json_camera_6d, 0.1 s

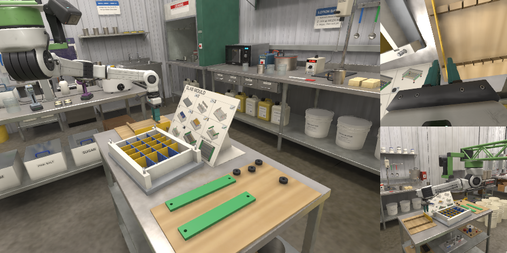R -190 -48 1231, 7 92 39, -52 -30 80, 21. Base. Camera 526, -7 -92 -39
{"arm": {"position": [-0.190, -0.048, 1.231], "rotation": [-0.852, 0.257, -0.456, -0.519, -0.302, 0.800], "gripper": 0.021}, "base": [0.000, 0.000, 0.000]}

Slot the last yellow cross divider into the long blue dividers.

{"arm": {"position": [-0.189, -0.042, 1.234], "rotation": [-0.852, 0.257, -0.456, -0.519, -0.302, 0.799], "gripper": 0.021}, "base": [0.000, 0.000, 0.000]}
